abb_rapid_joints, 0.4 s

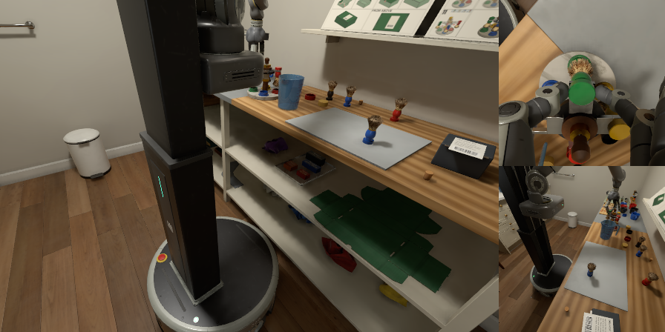R joints -33 45 11 83 -23 58 -13, 550 423 1009, 1 6 -100, 74 67 5, 32, tips 0 -29 176, 30 110 169, 0 27 178, -30 106 170. Torso joints 863. Base. Camera -310 -583 1226, 54 64 -55, 78 -63 3
MoveAbsJ [-32.6,45.2,11.1,83.2,-23.2,58.2,-12.8], vmax, fine, tool0;
g_MoveTo 31.9;
Set_thumb [0.0,-28.5,175.7];
Set_index [30.3,110.0,168.9];
Set_middle [0.0,26.7,177.6];
Set_ring [-30.3,106.0,170.2];
Set_torso [862.8];
Set_base [0.0,0.0,0.0];

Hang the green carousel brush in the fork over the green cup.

MoveAbsJ [-32.2,45.3,11.0,82.9,-23.3,58.4,-13.3], vmax, fine, tool0;
g_MoveTo 17.2;
Set_thumb [0.0,-24.7,174.7];
Set_index [30.3,115.1,164.7];
Set_middle [0.0,21.9,176.1];
Set_ring [-30.3,106.2,169.9];
Set_base [0.2,0.0,0.0];
